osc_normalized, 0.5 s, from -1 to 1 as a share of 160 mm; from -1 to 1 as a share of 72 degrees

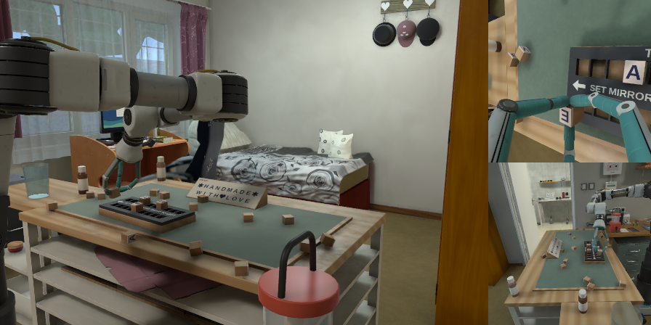R 506 155 95, 17 56 -81, -50 -66 -56, 19, tips 0 -6 199, 5 4 200, -31 17 203. Base. Camera -362 -863 398, 84 52 -17, 53 -85 0

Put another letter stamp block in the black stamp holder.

[0.006, 0.002, -0.100, -0.051, 0.011, 0.031, 0.95, 0.000, 0.000, 0.000, 0.000, 0.000, 0.000, 0.000, 0.000, 0.000, 0.000, 0.000, 0.000]
